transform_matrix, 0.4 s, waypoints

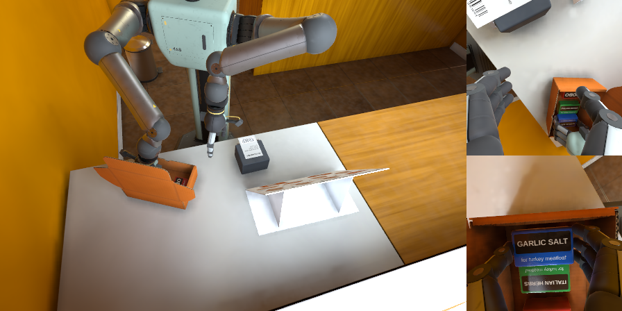R 580 -87 829, 0 -34 -94, -100 1 -1, 84, tips 0 -53 145, 23 48 147, 0 48 147, -23 48 147. L 441 173 951, 14 -2 -99, 99 1 14, 99, tips 0 59 145, 23 -58 147, 0 -57 147, -23 -57 147. Base. Camera 1002 335 1713, -56 -9 -82, -20 98 4
right matrix: -0.010 -1.000 0.002 0.580 -0.940 0.008 -0.342 -0.087 0.342 -0.006 -0.940 0.829; gripper: 0.084; thumb: 0.000 -0.053 0.145; index: 0.023 0.048 0.147; middle: 0.000 0.048 0.147; ring: -0.023 0.048 0.147
left matrix: -0.007 0.990 0.138 0.441 1.000 0.010 -0.023 0.173 -0.025 0.138 -0.990 0.951; gripper: 0.099; thumb: 0.000 0.059 0.145; index: 0.023 -0.058 0.147; middle: 0.000 -0.057 0.147; ring: -0.023 -0.057 0.147
base: 0.000 0.000 0.000

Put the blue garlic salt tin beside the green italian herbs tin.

right matrix: -0.009 -1.000 0.004 0.581 -0.940 0.008 -0.341 -0.081 0.341 -0.007 -0.940 0.809; gripper: 0.069; thumb: 0.000 -0.017 0.140; index: 0.023 0.026 0.145; middle: 0.000 0.026 0.145; ring: -0.023 0.027 0.145
left matrix: -0.007 0.990 0.138 0.441 1.000 0.010 -0.024 0.173 -0.025 0.138 -0.990 0.951; gripper: 0.100; middle: 0.000 -0.058 0.147
base: 0.000 0.000 -0.001
